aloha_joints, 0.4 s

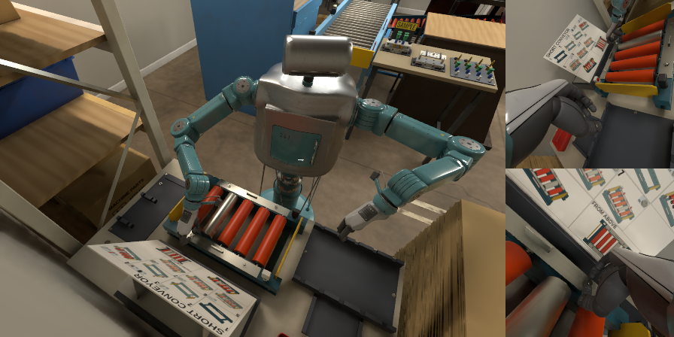R joints 59 47 -61 96 34 -69 57, 583 -281 73, 1 -1 -100, 98 -17 1, 6, tips 18 32 105, 19 62 107, 6 44 72. L joints 102 68 -87 114 93 -58 2, 479 241 247, 0 -1 -100, -71 70 -1, 20, tips 15 -29 125, 21 -64 125, 4 -64 125. Torso joints 306. Base. Camera 897 58 941, -62 -20 -76, -31 95 1
[1.774, 1.184, -1.518, 1.998, 1.626, -1.018, 0.043, 0.21, 0.015, -0.029, 0.125, 0.021, -0.064, 0.125, 0.004, -0.064, 0.125, 1.034, 0.818, -1.070, 1.668, 0.593, -1.207, 0.999, 0.06, 0.018, 0.032, 0.105, 0.019, 0.062, 0.107, 0.006, 0.044, 0.072, 0.306, 0.000, 0.000, 0.000]

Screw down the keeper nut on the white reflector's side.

[1.774, 1.184, -1.518, 1.998, 1.626, -1.018, 0.043, 0.21, 0.015, -0.029, 0.124, 0.021, -0.064, 0.125, 0.004, -0.064, 0.125, 1.035, 0.818, -1.070, 1.666, 0.593, -1.208, 0.998, 0.01, 0.007, 0.036, 0.105, 0.028, 0.057, 0.107, 0.006, 0.044, 0.072, 0.306, 0.000, 0.000, -0.001]
